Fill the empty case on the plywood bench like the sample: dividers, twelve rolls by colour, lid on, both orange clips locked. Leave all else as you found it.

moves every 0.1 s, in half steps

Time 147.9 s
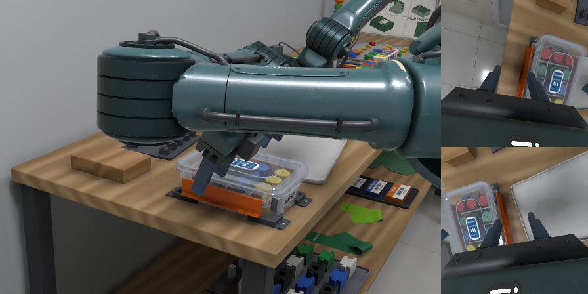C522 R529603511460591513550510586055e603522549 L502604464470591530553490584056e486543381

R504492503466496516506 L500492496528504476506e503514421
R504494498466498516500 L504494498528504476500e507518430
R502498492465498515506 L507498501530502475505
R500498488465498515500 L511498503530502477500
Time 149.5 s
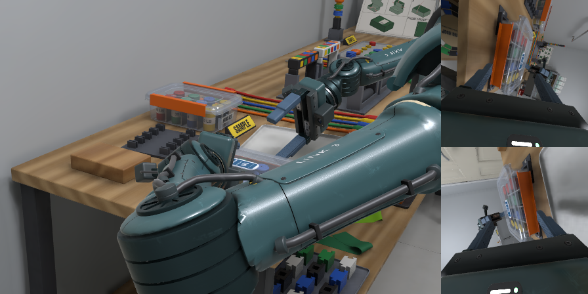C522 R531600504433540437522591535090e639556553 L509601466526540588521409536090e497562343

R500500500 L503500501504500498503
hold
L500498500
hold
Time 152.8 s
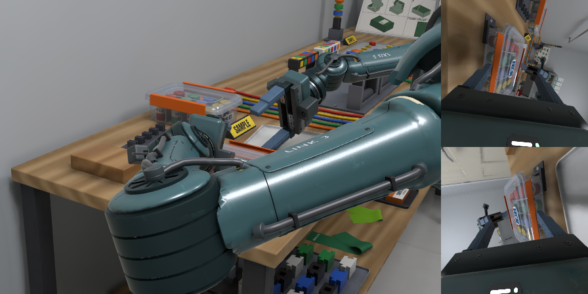C522 R523596502433539437521591535090e633564552 L506596473525540588521409535093e494561350

R492486486 L509488513
R492490486 L508490514
R491492487 L508492514
R491494484 L510494515
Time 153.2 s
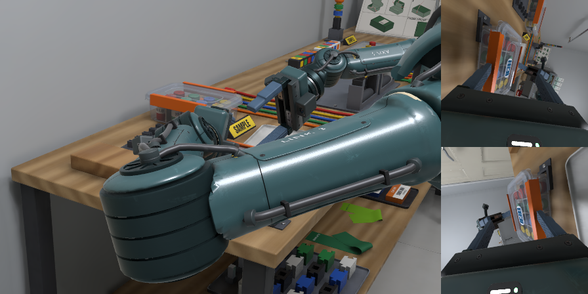C522 R521594500433540437521591536091e631564552 L508594476525541588521409536093e492559353

R489496479 L512496518
R487498473 L515496524
R485498467 L520494528506502499500
R486498466 L520494528
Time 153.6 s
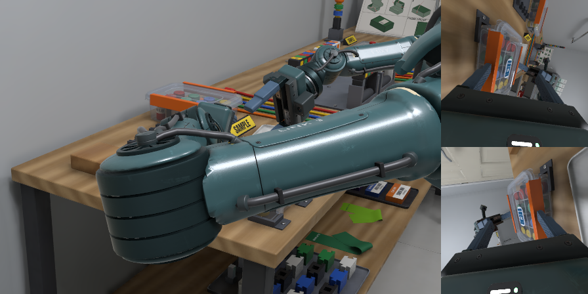C522 R520594500433543439523590538092e630562553 L508594477524543587523410538094e491557355

L520494523509502495500
L520494523
hold
R491496471 L518494520
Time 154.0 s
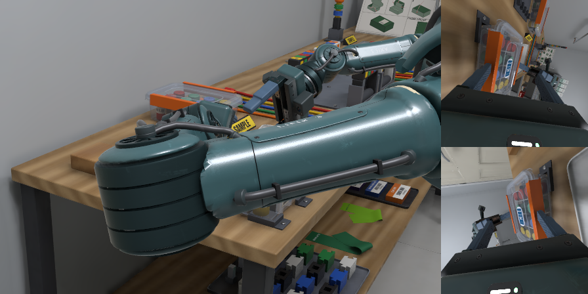C522 R520594499433544440523589540092e629562553 L508595477524544586524411539094e491556356

R500494488 L508492502
R515492508487496505506 L497488481512502493503
R531480528 L487478459509500495500
R546468543495500503513 L483470439505500497509
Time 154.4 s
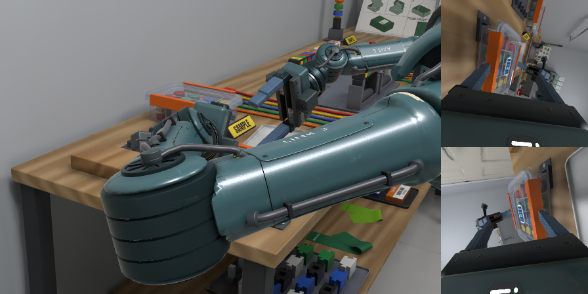C522 R524592502434540437521591536098e634562552 L507592473526541588522409536097e493559350

R555456543 L489456431
R557452537498500501504 L492452431502500499504
R548458529 L494458444
R535470522 L499470460
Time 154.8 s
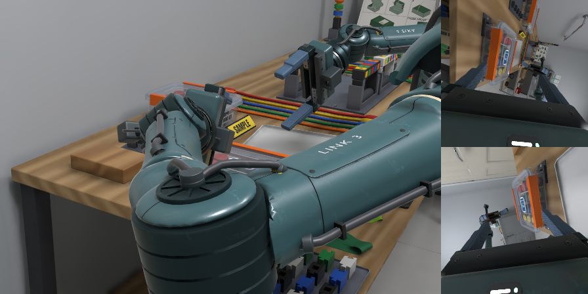C522 R535583510433539437521591535110e647555551 L505583459526539588522409534110e501556335

R517484511500500500500 L498484480
hold
R498500501
L500500500
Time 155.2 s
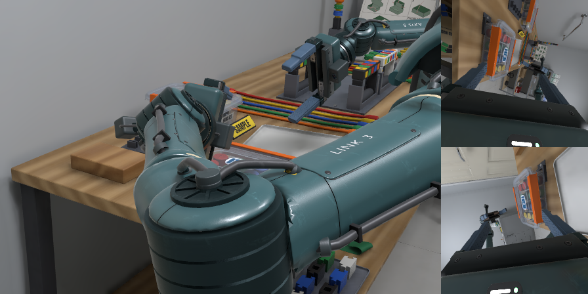C522 R537581512433539437521591535110e649553550 L504581456526539588521408534110e502555333

hold
hold
hold
hold
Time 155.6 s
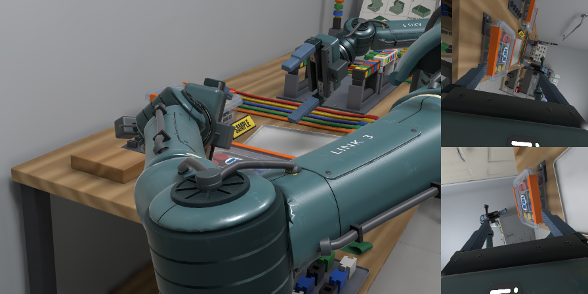C522 R537581512433539437521591535110e649553550 L505581456526539588521408534110e502555333

hold
hold
hold
hold
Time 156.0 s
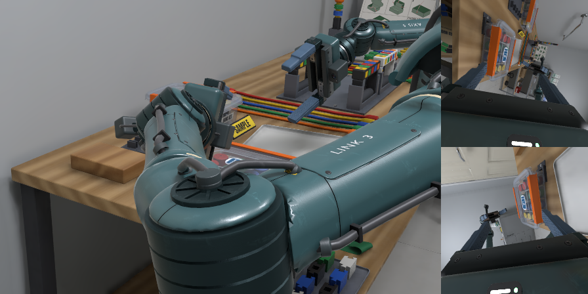C522 R537581512433539437521591535110e649553550 L505581456526539588521408534110e502555333

done
